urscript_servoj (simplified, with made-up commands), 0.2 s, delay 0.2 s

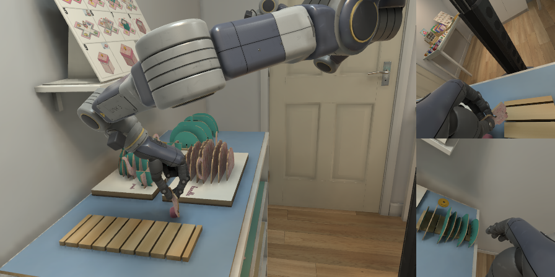R joints 50 70 -51 99 51 -97 27, 540 -269 316, 0 0 -100, 100 0 0, 96, tips 15 -12 123, 21 106 124, 4 106 125, -13 107 122, -28 104 102. L joints 64 81 -107 73 119 -94 -126, 378 336 103, -3 -3 -100, 67 74 -4, 0, tips 16 -41 124, 20 -55 124, 5 -53 122, -10 -40 66, -21 -39 60. Torso joints 692. Base. Camera -56 787 436, 55 -77 -32, -82 -57 -6
right: servoj([0.8689, 1.2285, -0.8963, 1.7211, 0.8949, -1.6940, 0.4699])
right: rq_move(0)
right: set_thumb([0.015, -0.012, 0.123])
right: set_index([0.021, 0.106, 0.124])
right: set_middle([0.004, 0.106, 0.125])
right: set_ring([-0.013, 0.107, 0.122])
right: set_little([-0.028, 0.104, 0.102])
left: servoj([1.1231, 1.4145, -1.8639, 1.2704, 2.0709, -1.6380, -2.2039])
left: rq_move(255)
left: set_thumb([0.016, -0.041, 0.124])
left: set_index([0.020, -0.055, 0.124])
left: set_middle([0.005, -0.053, 0.122])
left: set_ring([-0.010, -0.040, 0.066])
left: set_little([-0.021, -0.039, 0.060])
set_torso([0.692])
set_base([0.000, 0.000, 0.0000])

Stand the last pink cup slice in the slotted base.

right: servoj([0.8681, 1.2307, -0.8949, 1.7201, 0.8961, -1.6952, 0.4700])
left: servoj([1.2304, 1.3857, -1.8428, 1.3693, 2.1235, -1.3878, -1.8174])
left: set_thumb([0.016, -0.052, 0.120])
left: set_index([0.020, -0.049, 0.122])
left: set_middle([0.005, -0.047, 0.119])
left: set_little([-0.020, -0.039, 0.060])
set_torso([0.691])
set_base([0.000, 0.000, 0.0001])
